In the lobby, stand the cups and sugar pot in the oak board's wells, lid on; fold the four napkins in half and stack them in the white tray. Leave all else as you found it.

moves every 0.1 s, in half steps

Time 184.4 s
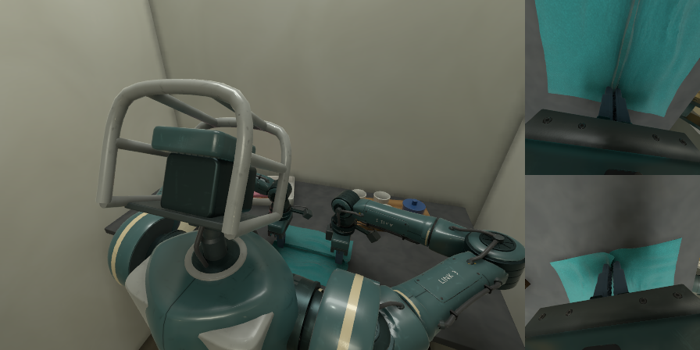C529 R550658390500600500461500408006e599598334 L505659410500600500461500408002e436586432

R500504500500500500497
hold
L498506499500500500497
hold
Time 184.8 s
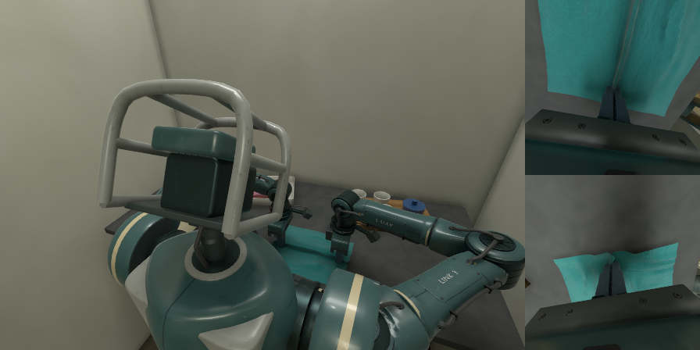C529 R549658390500600501461501408002e599598334 L505659410500600500461500408002e436586432

R500504500498500499497
hold
hold
hold
R503504503499500502510
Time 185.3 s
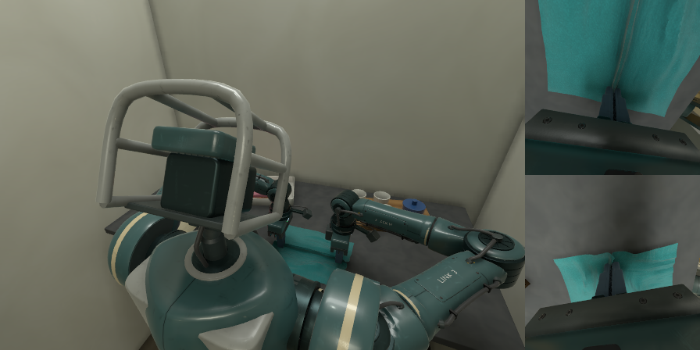C529 R549658390501600500461500408002e599598335 L505659410500600501461501408002e436586432

R504504506499500502512
R504504506
R502504505500500500507
R503504508
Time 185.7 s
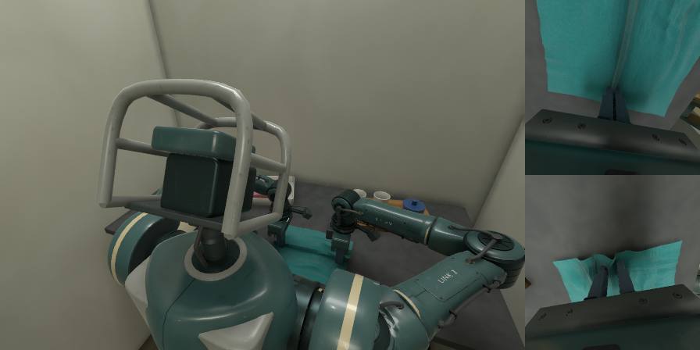C529 R550658391500600500461500408020e599598335 L505659410500600501461501408002e436586432

R505504509
hold
R502504505
hold
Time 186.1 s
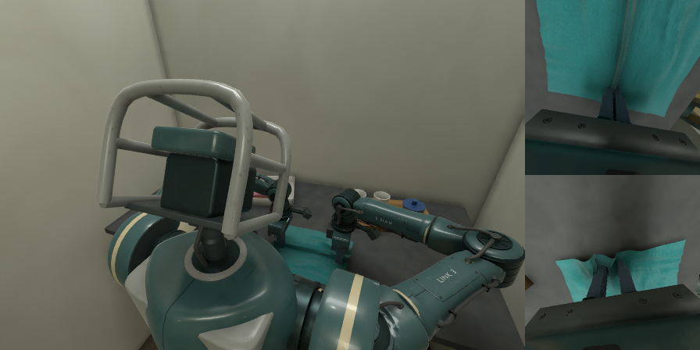C529 R550658392500600500461500408020e599598335 L505659410500600501461501408002e436586432

hold
R501500503
R501496503
hold
R500498500500500500494
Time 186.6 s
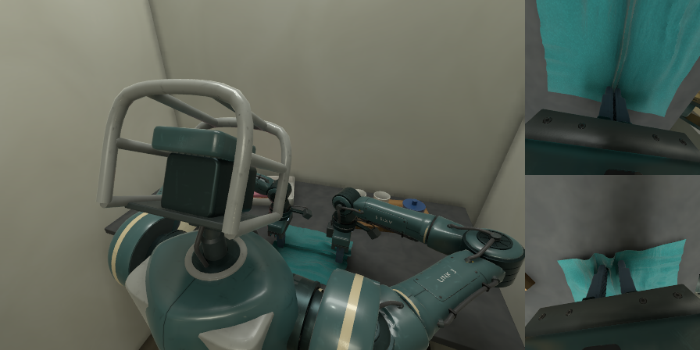C529 R551658392500600500461500408020e599598336 L505659410500600500461501408002e436586432

R499500497
R499500497500500500494
R497500497
R498500495500500500497
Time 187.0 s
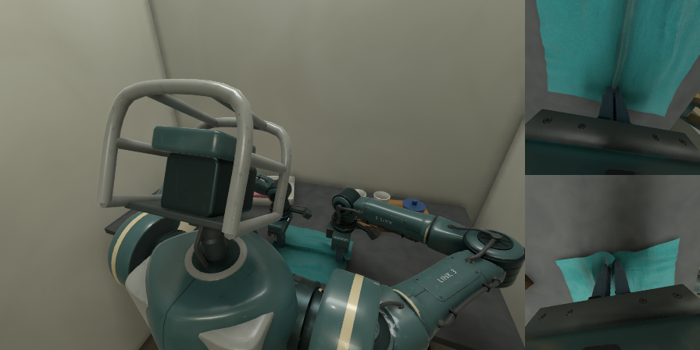C529 R550658392500600500461500408005e599598335 L505659410500600500461501408002e436586432

R498500495e502492496
R500500496500500500497
hold
hold
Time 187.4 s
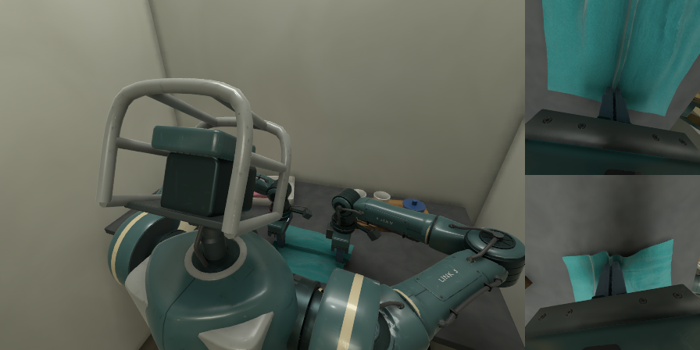C529 R550657391500600500461500408002e599597335 L505659410500600500461501408002e436586432

hold
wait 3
R500496500 L498498499
R500490500 L498488499
R500478500 L500474500
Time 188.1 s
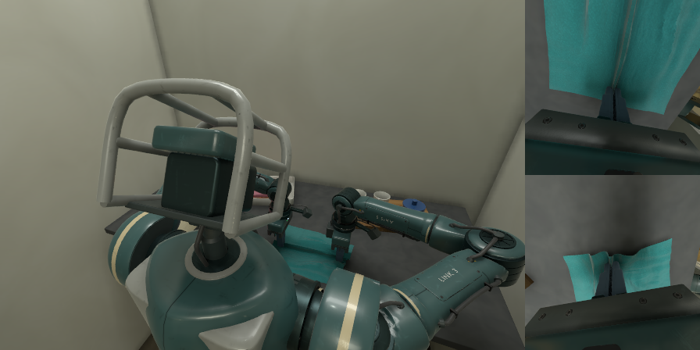C529 R550656391500600500461500408002e599597335 L505657410500600500461500408002e436585432

R500468500 L500466500
R500460500 L499462502
R502460501 L499458502
R502458501 L500458500
